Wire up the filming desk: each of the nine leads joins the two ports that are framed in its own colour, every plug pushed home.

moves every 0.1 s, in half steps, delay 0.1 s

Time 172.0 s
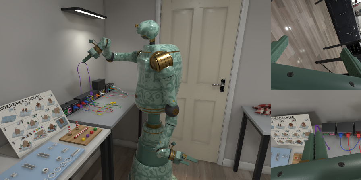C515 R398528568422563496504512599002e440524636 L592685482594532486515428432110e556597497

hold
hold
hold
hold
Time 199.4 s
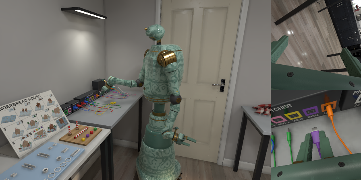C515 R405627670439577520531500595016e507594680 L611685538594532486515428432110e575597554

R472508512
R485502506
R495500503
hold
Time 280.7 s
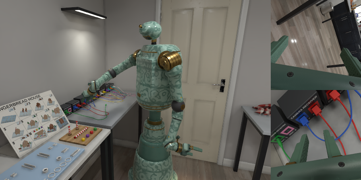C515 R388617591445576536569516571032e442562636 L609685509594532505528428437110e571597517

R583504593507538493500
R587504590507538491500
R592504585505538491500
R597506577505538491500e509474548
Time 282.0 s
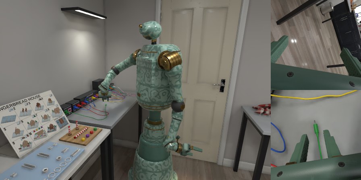C515 R426626626492576564599501511032e448558656 L609685509594532505528428437110e571597516

R493534533
R494542538498498500500
R495542532
R497538520
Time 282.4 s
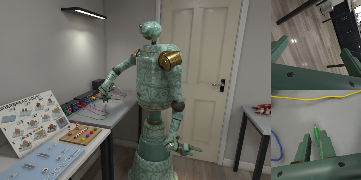C515 R425632632493577564599500512021e451560659 L609685509594532505528428437110e571597516

R499532508
R502522502
R502512500500500500500
R500506500
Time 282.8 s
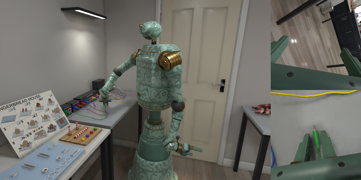C515 R425639635492577564599500512021e453563659 L609685509594532505528428437110e571597516

hold
hold
R500502500500500500479
hold
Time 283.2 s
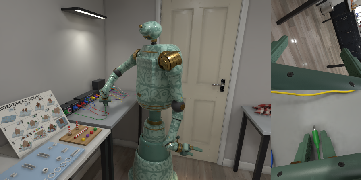C515 R425639635492577564599500512021e453564658 L609685509594532505528428437110e571597516

hold
hold
hold
hold
R500468498496500497500
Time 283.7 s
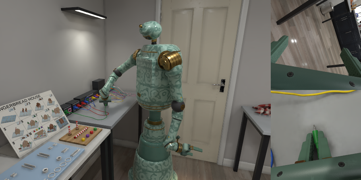C515 R425639634492576564599500512011e453564658 L609685509594532505528428437110e571597516

R495434493491498495500
R472412488482498485500
R449406486475494476500
R429420503475478480500
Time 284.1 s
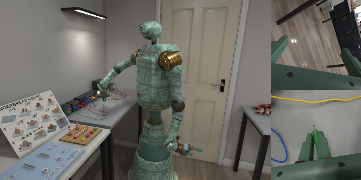C515 R421625632497583556599493515011e452557662 L609685509594532505528428437110e571597516

R419444528479462489500
R428472546490450500500
R446494552500442510500
R465506545506440517500
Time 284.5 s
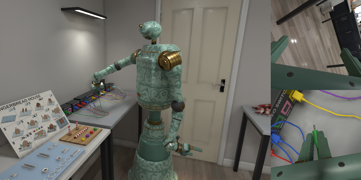C515 R405615639488589544589490544011e453549669 L609685509594532505528428437110e571597516

R480508537505442519500
R489514531505442521500
R492522525505442523500
R480542515505444521500
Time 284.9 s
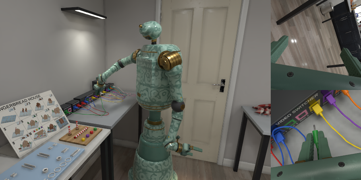C515 R400618647458583536563498578011e461543679 L609685509594532505528428437110e571597516

R465558503504446517500
R459556480502460510500
R462542460503474505500
R470522455502488502500
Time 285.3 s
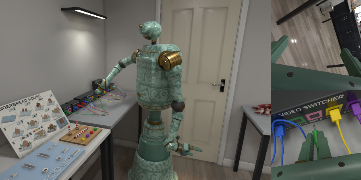C515 R392628646440577521533500594011e464545681 L609685509594532505528428437110e571597516

R481508463500496502500
R493502481
hold
hold
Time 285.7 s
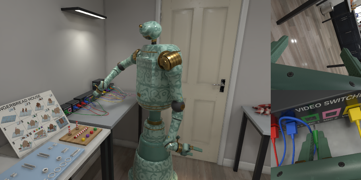C515 R389630640439576520530500595011e461550676 L609685509594532505528428437110e571597516

R506500511
R511498524
R510498530
R510500530
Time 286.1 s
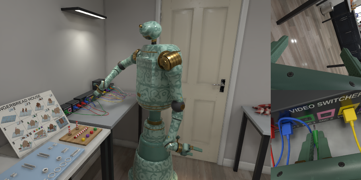C515 R390630643439576519530500595011e462549678 L609685509594532505528428437110e571597516

R508506529
R504510527
R498516516
R493520503
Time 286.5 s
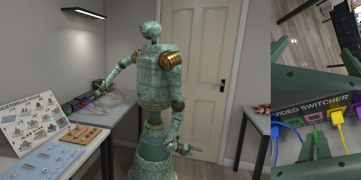C515 R391632649438576519530500595011e464546680 L609685509594532505528428437110e571597516

R490516486
R490508474
R490500470
R490498470
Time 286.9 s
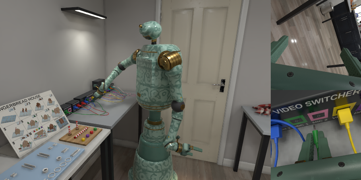C515 R389635646439576519530500595011e463550678 L609685509594532505528428437110e571597516

R490494470500498500500
R492490474
R496482483
R499476492
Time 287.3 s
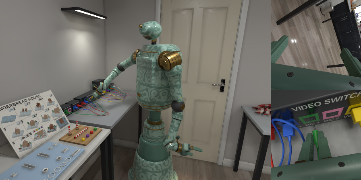C515 R387633640438577519529500596011e461552675 L609685509594532505528428437110e571597516

R498482498
R498492498
hold
hold
R498498502
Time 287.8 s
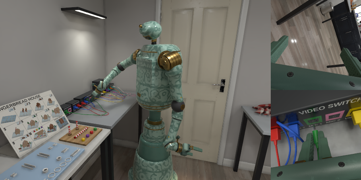C515 R387630639438577519529500596011e461551676 L609685509594532505528428437110e571597516

R495498503500500502500
R493498503
R495498503
R494498501
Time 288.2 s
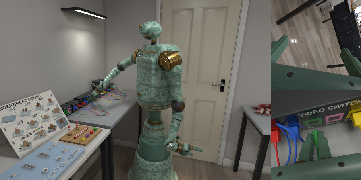C515 R386630640438576519529500596011e461551676 L609685509594532505528428437110e571597516

R491500503
R490500502
R489500504
R491498503
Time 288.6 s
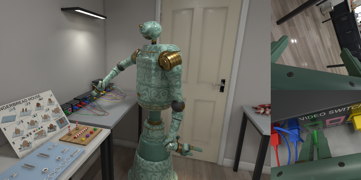C515 R384630640438576519529500596011e460551675 L609685509594532505528428437110e571597516

hold
hold
R485498506
R476498509
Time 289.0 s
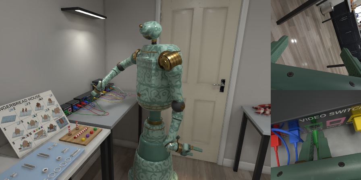C515 R384630640438577519529500596011e460551675 L609685509594532505528428437110e571597516

R474498508
R472498510
hold
hold
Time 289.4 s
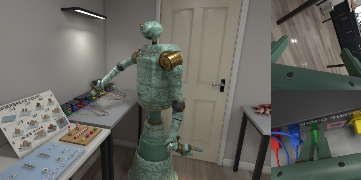C515 R382630641439577518529500596011e459551674 L610685509594533505528428436110e571597516

R493498503
R502498500
R504498501
hold
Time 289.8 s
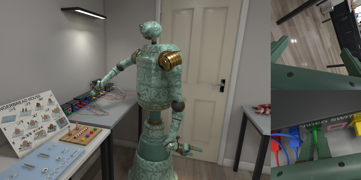C515 R382630641439577519529500596011e459551674 L609685509594532505528428437110e571597516

hold
R502498498502500500521
hold
hold
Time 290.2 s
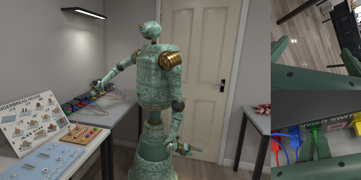C515 R382630641438576519529500596032e460551674 L609685509594532505528428437110e571597517

hold
hold
hold
hold
Re514520502
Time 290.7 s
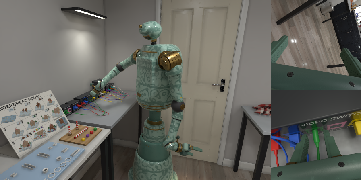C515 R382630641438576519529500596032e460551674 L609685509594532505528428437110e571597516

Re526536502
Re531540499
Re531542495
R500500500500502502500e531544493
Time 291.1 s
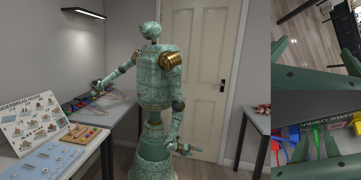C515 R382630641438576519529500596032e464558675 L609685509594532505528428437110e571597517

Re534546489
Re535550483
R500498500e538554475
Re539558470
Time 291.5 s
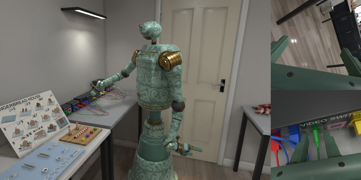C515 R382630641438576519530500595032e471568672 L609685509594532505528428437110e571597517

R498498500e538558461
Re537558453
Re537556445
Re534552438
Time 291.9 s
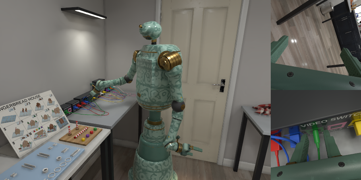C515 R382630641438576519530500595032e480580664 L609685509594532505528428437110e571597517

R500498500e528548433
Re519530452
hold
hold
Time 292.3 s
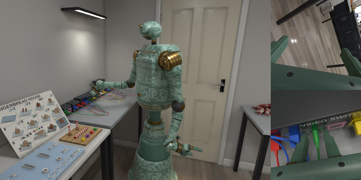C515 R382630641438576519530500595032e485589652 L609685509594532505528428436110e571597517

hold
R504494499500500500489
R524474491
R546452489498502498500
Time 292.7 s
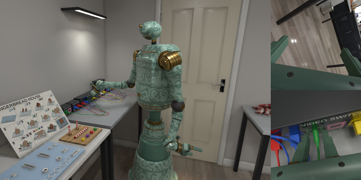C515 R383629641438576519530500595021e486590651 L609685509594532505528428437110e571597517

R564442508497506491500e540510504
R572444535496512487500e540508506
R568464569496514485500e541496522
R560484598496512487500e544484541
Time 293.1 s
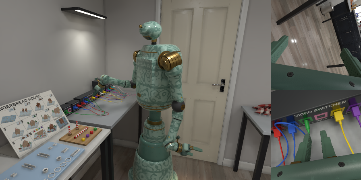C515 R397617645444580521535500594021e494591653 L609685509594532505528428437110e571597517

R554498611496510489500e547476550
R551502615496508489500e547474550
R554502613498508490500e546472545
R558502610497510491500e547472539
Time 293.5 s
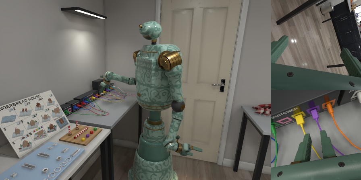C515 R408616669452585521541501591021e504587663 L609685509594532505528428437110e571597517

R565502605497510491500e552474532
R574502598495508491500e555474525
R584502590495508491500e560476517
R591502583497510491500e563476510
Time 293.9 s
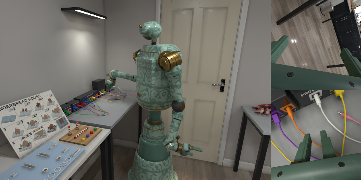C515 R423617691459589521547501588021e516581670 L609685509594532505528428437110e571597517

R600504574497510491500e568476502
R606504563495508491500e571476497
R612504551495508491500e573478489
R615502544497508491500e573476483
